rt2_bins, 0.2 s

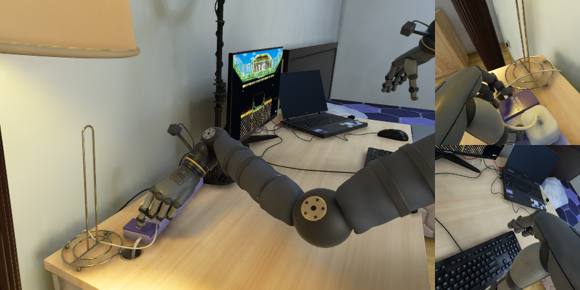R 542 58 292, 0 0 -100, 100 0 0, 96, tips 15 -12 123, 21 106 124, 4 106 125, -13 107 122, -28 104 102. L 369 762 49, 11 42 -90, 80 -58 -17, 35, tips 17 -13 124, 15 -83 125, 6 -43 74, -10 -40 66, -21 -39 60. Camera -269 726 452, 93 -16 -34, -16 -99 2

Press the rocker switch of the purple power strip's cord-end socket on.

0 128 128 128 128 128 128 0 128 128 128 128 128 128 128 128 128 128 128 128 128 128 128 128 128 135 128 128 128 144 127 129 128 128 128 128 128 128 128 128 128 128 128 128 128
